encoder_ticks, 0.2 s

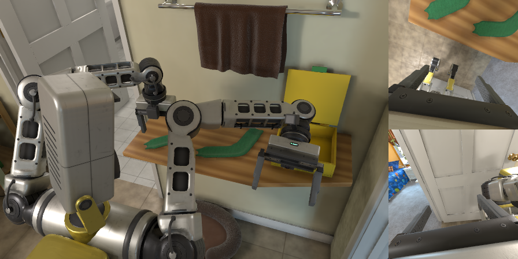R joints 129 -17 107 94 -16 109 97, 196 -412 298, -95 4 -30, 1 100 9, 110. L joints 147 2 -122 78 -28 85 -118, 392 -19 230, 0 0 -100, 12 -99 0, 110. Torso joints 227. Base. Camera -242 -409 816, 71 31 -63, 34 -94 -8
3511,1858,3263,3120,1868,3293,3156,110,3722,2065,658,2931,1726,3017,710,110,227,0,0,2048

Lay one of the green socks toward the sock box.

3512,1857,3262,3119,1867,3294,3156,110,3720,2154,642,3094,1674,2930,823,110,226,0,0,2048
